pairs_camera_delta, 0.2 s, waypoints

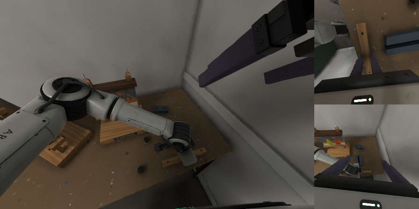R 158 -51 201, -6 9 99, 100 -6 6, 128. L 133 251 507, 25 63 74, -29 -67 68, 25. Base. Head -5 45. Camera 1348, 0 -71 -71

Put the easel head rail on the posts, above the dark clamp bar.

R: position x=+0 y=+0 z=+0 | L: position x=-20 y=-31 z=-10 rotation rx=-0.1 ry=+0.0 rz=+0.0 grip=-25 | head pan=+0.2 tilt=+0.0
